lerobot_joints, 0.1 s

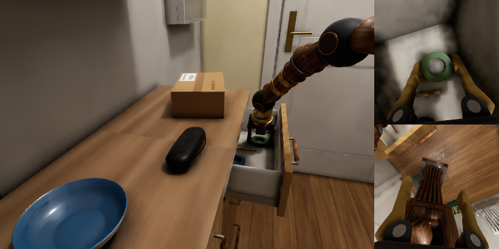R joints 131 11 74 101 128 78 -100, 365 12 409, 0 0 -100, 0 -100 0, 100. L joints 86 -9 -4 43 39 -28 -68, 637 109 19, 28 -29 -92, -71 -71 1, 62. Torso joints 427. Camera 60 688 486, 81 -38 -45, -45 -89 -4
{"right_j1.pos": 131.0, "right_j2.pos": 11.2, "right_j3.pos": 73.9, "right_j4.pos": 101.5, "right_j5.pos": 127.9, "right_j6.pos": 77.7, "right_j7.pos": -99.8, "right_grip.pos": 100, "left_j1.pos": 86.3, "left_j2.pos": -8.7, "left_j3.pos": -4.3, "left_j4.pos": 42.8, "left_j5.pos": 38.8, "left_j6.pos": -28.4, "left_j7.pos": -67.7, "left_grip.pos": 62, "t1.pos": 426.8}

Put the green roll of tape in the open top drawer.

{"right_j1.pos": 131.0, "right_j2.pos": 11.1, "right_j3.pos": 73.9, "right_j4.pos": 101.4, "right_j5.pos": 127.9, "right_j6.pos": 77.7, "right_j7.pos": -99.8, "right_grip.pos": 100, "left_j1.pos": 85.7, "left_j2.pos": -8.8, "left_j3.pos": -4.9, "left_j4.pos": 41.6, "left_j5.pos": 38.5, "left_j6.pos": -29.3, "left_j7.pos": -67.0, "left_grip.pos": 72, "t1.pos": 426.8}
